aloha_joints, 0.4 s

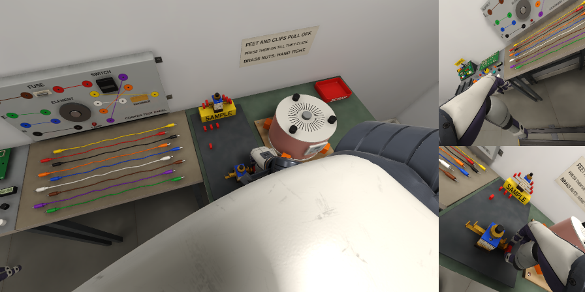R joints -40 42 -11 125 -12 -54 66, 287 -316 827, 1 0 -100, 95 -32 0, 5, tips 15 33 124, 16 61 125, 7 45 62, -10 43 56, -22 42 51. L joints 45 97 -99 133 -2 -36 91, 319 380 932, 0 0 -100, -100 0 0, 96, tips 15 12 123, 21 -106 124, 4 -106 125, -13 -107 122, -28 -104 102. Torso joints 832. Base. Head -34 60. Camera 105 -37 1526, 41 -28 -87, -56 -83 0
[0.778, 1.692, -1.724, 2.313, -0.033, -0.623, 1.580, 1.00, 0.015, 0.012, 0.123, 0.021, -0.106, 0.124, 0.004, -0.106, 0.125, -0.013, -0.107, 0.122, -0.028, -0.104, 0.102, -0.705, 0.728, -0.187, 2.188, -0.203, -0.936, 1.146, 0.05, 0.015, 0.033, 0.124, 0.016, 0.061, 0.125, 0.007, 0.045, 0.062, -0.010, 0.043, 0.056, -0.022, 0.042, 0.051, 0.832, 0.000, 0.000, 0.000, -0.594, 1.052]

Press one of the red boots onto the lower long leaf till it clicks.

[0.779, 1.689, -1.720, 2.313, -0.024, -0.627, 1.573, 1.00, 0.015, 0.012, 0.123, 0.021, -0.106, 0.124, 0.004, -0.106, 0.125, -0.013, -0.107, 0.122, -0.028, -0.104, 0.102, -0.700, 0.722, -0.192, 2.168, -0.206, -0.923, 1.146, 0.00, 0.023, 0.081, 0.092, 0.026, 0.015, 0.093, 0.007, 0.044, 0.063, -0.010, 0.043, 0.056, -0.021, 0.041, 0.052, 0.832, 0.000, 0.000, 0.000, -0.596, 1.050]
